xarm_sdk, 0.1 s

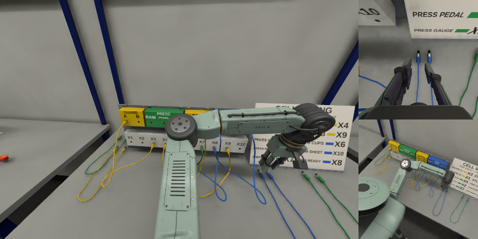R 638 -315 87, 20 1 -98, 3 -100 -1, 30. Base. Camera 247 11 481, 88 10 -46, 12 -99 0
arm.set_servo_cartesian([637.5, -315.2, 86.7, -179.7, -11.8, 1.4])
arm.set_gripper_position(214)
base.move(0.0, 0.0, 0.0)

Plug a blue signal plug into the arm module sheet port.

arm.set_servo_cartesian([639.4, -314.9, 60.2, -179.8, -11.7, 1.4])
